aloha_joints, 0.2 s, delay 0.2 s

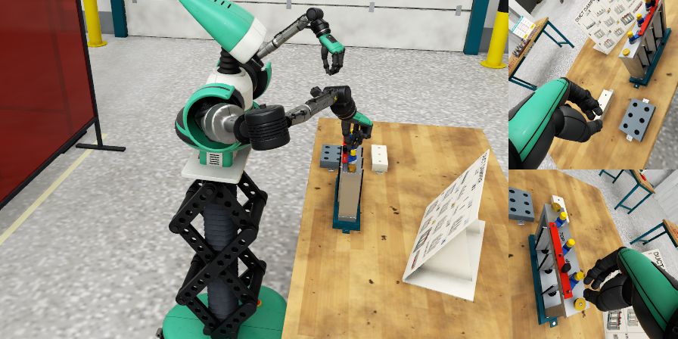R joints 122 53 -108 124 94 -50 24, 410 -54 285, 0 1 -100, 66 75 1, 4, tips 16 37 124, 24 57 126, 6 57 125, -10 40 66, -21 39 59. L joints 146 110 -105 115 106 -96 -21, 316 430 357, -1 0 -100, -82 58 1, 4, tips 15 -38 124, 24 -56 125, 6 -57 125, -10 -41 66, -21 -39 59. Torso joints 344. Base. Camera 359 -1555 1012, -15 86 -49, 99 17 0
[2.545, 1.912, -1.841, 2.003, 1.854, -1.675, -0.366, 0.04, 0.015, -0.038, 0.124, 0.024, -0.056, 0.125, 0.006, -0.057, 0.125, -0.010, -0.041, 0.066, -0.021, -0.039, 0.059, 2.125, 0.919, -1.891, 2.156, 1.633, -0.872, 0.421, 0.04, 0.016, 0.037, 0.124, 0.024, 0.057, 0.126, 0.006, 0.057, 0.125, -0.010, 0.040, 0.066, -0.021, 0.039, 0.059, 0.344, 0.000, 0.000, 0.000]

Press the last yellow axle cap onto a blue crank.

[2.543, 1.913, -1.842, 2.003, 1.852, -1.673, -0.368, 0.04, 0.015, -0.038, 0.124, 0.024, -0.056, 0.125, 0.006, -0.057, 0.125, -0.010, -0.041, 0.066, -0.021, -0.039, 0.060, 2.211, 1.288, -1.895, 2.279, 1.738, -1.027, 0.221, 0.05, 0.016, 0.038, 0.124, 0.024, 0.056, 0.125, 0.006, 0.057, 0.125, -0.010, 0.040, 0.066, -0.021, 0.039, 0.059, 0.345, 0.000, 0.000, 0.000]
